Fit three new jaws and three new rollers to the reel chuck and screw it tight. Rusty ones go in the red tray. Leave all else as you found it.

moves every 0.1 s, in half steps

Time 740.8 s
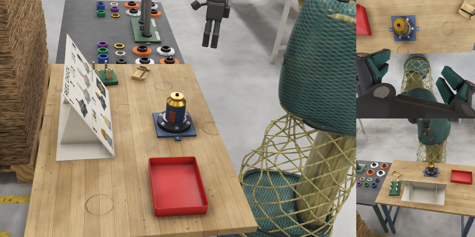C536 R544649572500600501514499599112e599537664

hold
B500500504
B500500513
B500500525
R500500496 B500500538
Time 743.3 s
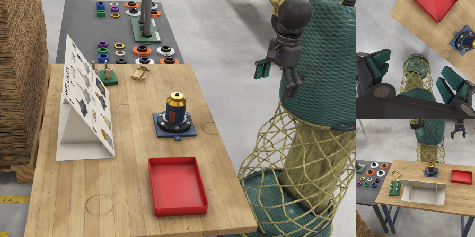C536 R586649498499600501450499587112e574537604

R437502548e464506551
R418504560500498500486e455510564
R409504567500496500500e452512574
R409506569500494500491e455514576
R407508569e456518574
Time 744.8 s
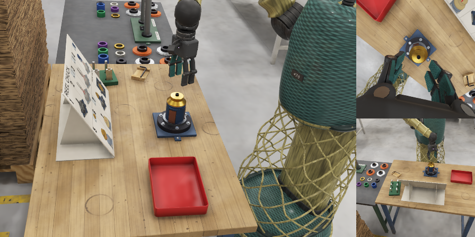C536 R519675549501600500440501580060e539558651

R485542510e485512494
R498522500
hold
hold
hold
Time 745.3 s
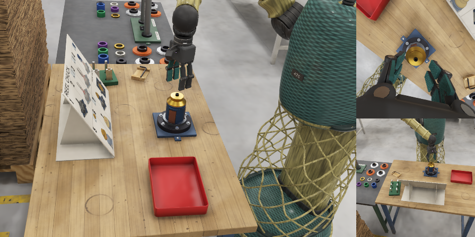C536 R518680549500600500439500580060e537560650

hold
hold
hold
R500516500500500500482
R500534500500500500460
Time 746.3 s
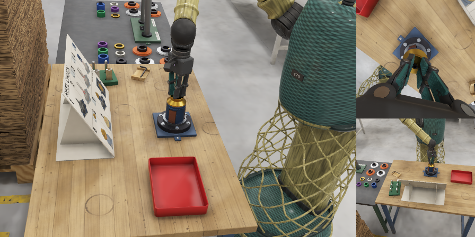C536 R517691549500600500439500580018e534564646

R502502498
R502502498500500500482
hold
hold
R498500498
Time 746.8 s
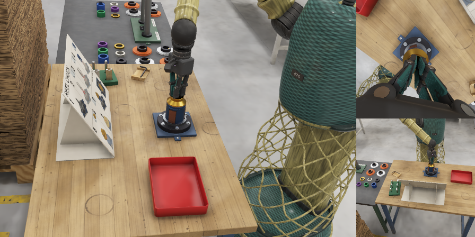C536 R518691549500600500439500579007e533564645

hold
hold
R498500498498456502500
R498500498498410502500e470542536
R498500498498394500500
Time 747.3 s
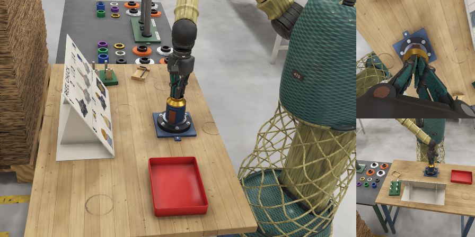C536 R518691549500600500412500547006e530568649

R498500498500392500500e466552536
R498500498500392500500
R498500498498392500500e473546529
R498500500498394500500e475546529
R498500500498400500500
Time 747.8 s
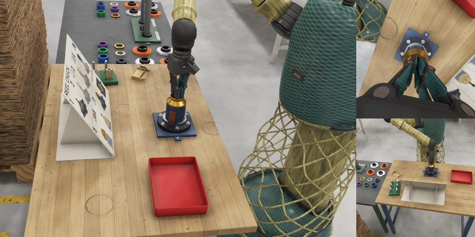C536 R518691549500600500413501451006e523580656

R498500498498436500500
R498500500498478500510
R498500500500496500508
hold
R500500498
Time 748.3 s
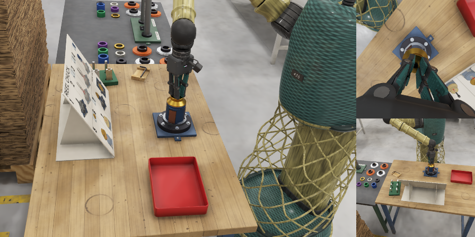C536 R518691549500600500424501435015e521583658

hold
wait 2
R504500502
R508500503e499504506
R519500488e497500490
R525500473e497494474
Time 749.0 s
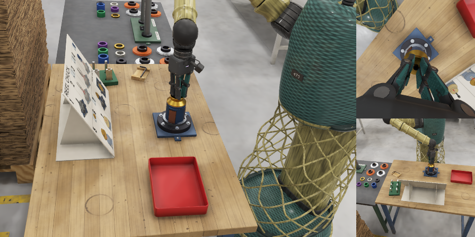C536 R519691548500600500424500435016e521583657

R517500470500500500500
R500500482
R483498506
R469498526
R462500535
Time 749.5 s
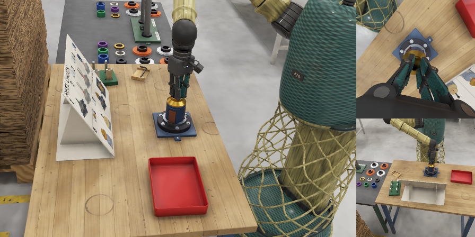C536 R517691549501600500423501436015e521583656

R464500534e501514542
R479500527e502510532
R500500514e502500516
R517500492e501492492
R531498472e500490470
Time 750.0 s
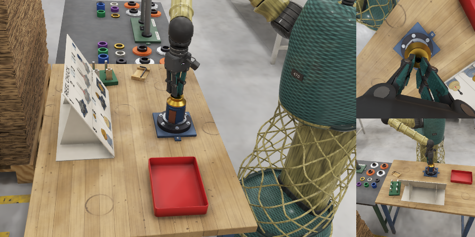C536 R515691553500600500423500436015e521584662

R536498464e499488460
R534500464e499488460
R519498470e497496472
R500498484e496504486
R481498506
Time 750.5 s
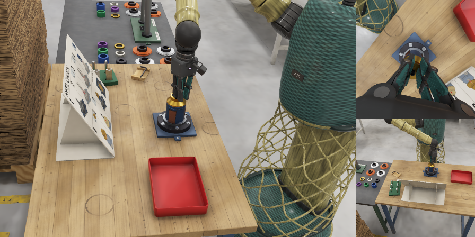C536 R521691545500600501423501436016e521582654

R469500526
R462500535
R464502534
R481502526
R500502514
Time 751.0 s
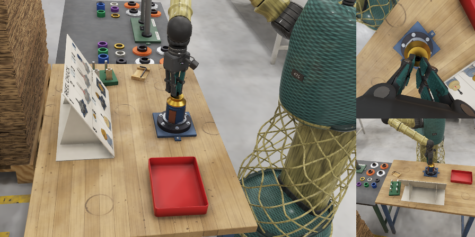C536 R515691553501600500424501435015e521584662

R517500492e499498494
R529498472e497494474
R536498464e498490462
R534498464e500490462
R519498470e496496470
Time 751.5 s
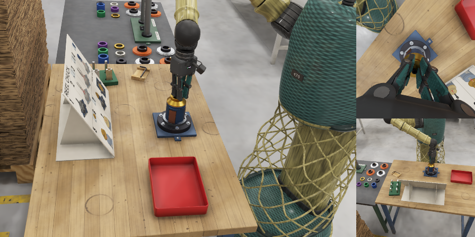C536 R521691546500600500423500436015e521582656

R500498484
R481498506
R469500526
R462500535
R464500532
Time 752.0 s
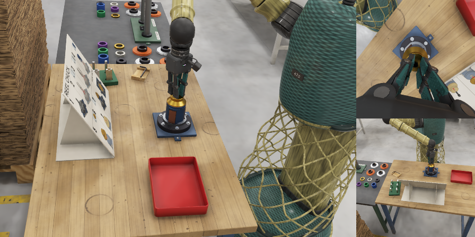C536 R516691551501600500424501436016e521583659

R474502521e499512528
R485502506e499508512
R492502499
hold
hold
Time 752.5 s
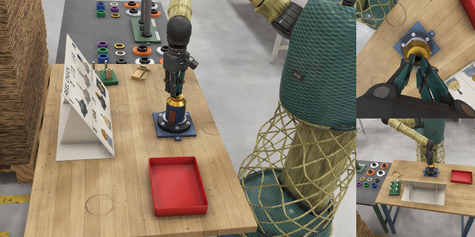C536 R514691553501600500424501435016e521585662

R500500502
R509500505
R519500492
R529498472
R536498462
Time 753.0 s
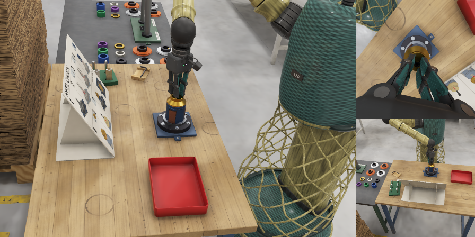C536 R518691550500600500423500436015e522583660

R534500464e496494464
R517500472
R496500486
R481498506
R469498526
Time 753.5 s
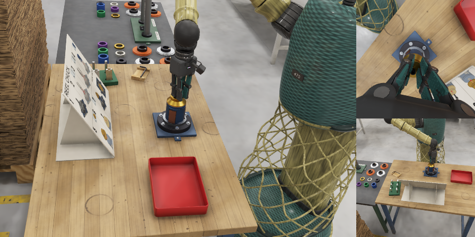C536 R519691547500600501423501436016e521582655

R462500535
R464500534e499516542
R481500526
R501500512
R519500490
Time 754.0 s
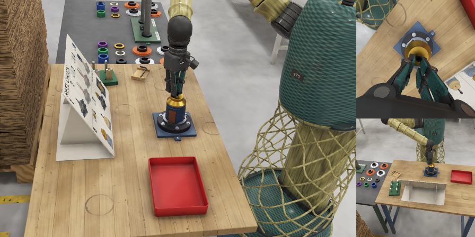C536 R515691553501600500424500436015e521585663

R531498472
R534498466
R530498466
R513500474e495500476
R494500487
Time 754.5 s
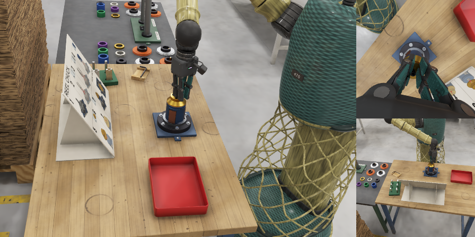C536 R521691545500600500424500436015e521582654

R479500507
R471500524
R466500532
R466500532e501514542
R481500526
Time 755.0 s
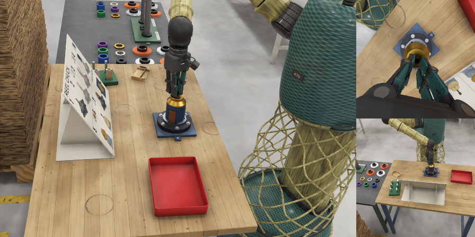C536 R515691553501600500424501435015e521584661

R501498512
R519498492
R531498472
R534500466
R530500466e496494464
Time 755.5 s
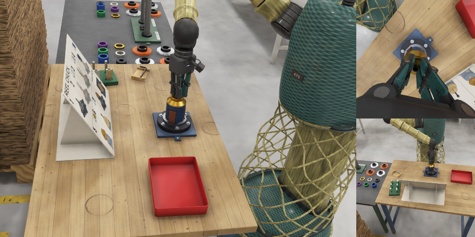C536 R519690549500600500424500436016e522582657

R513500474
R494500487
R481500506
R471500524
R464498532
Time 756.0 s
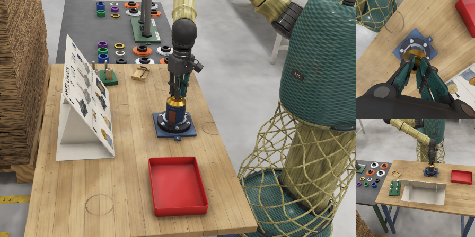C536 R517690549501600500423501436015e521583657

R466498532
R483498526e502510532
R500498514
R507500507
hold
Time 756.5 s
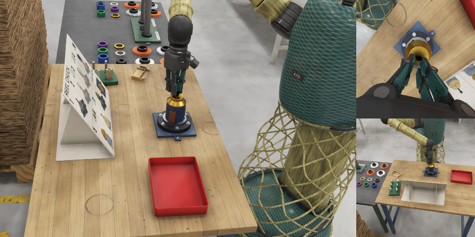C536 R515690554500600500423500436015e522584664

R502500502
hold
hold
hold
R511500489500500500540
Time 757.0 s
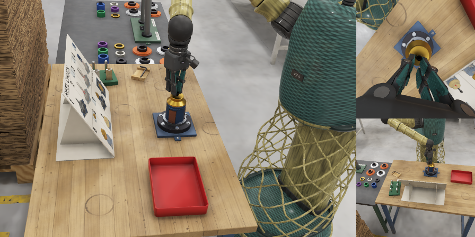C536 R515690554500600500423500436015e522584664

R519500476500500500540
R522500467500498500540
R519502470500498500540
R510524483500500500534e491508473
R504548496e484522482
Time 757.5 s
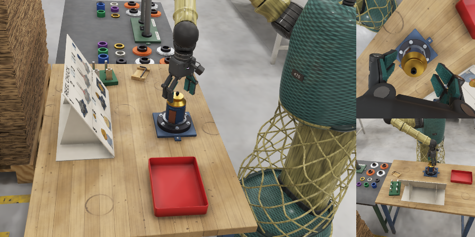C536 R519694547500600500424500436092e521583656

R500564500e482528482
R500566500e484526480
R502554500e486522482
R502536498e490516487
R500520500500500500500
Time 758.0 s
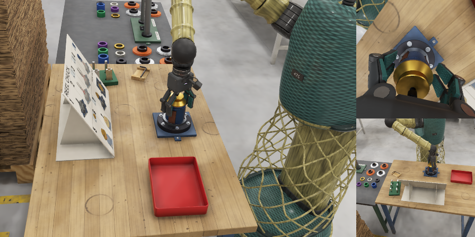C536 R519708547500600500424500435091e517589651

hold
hold
R502498500500500500460
R502498500500500500460
R500500500500500500460
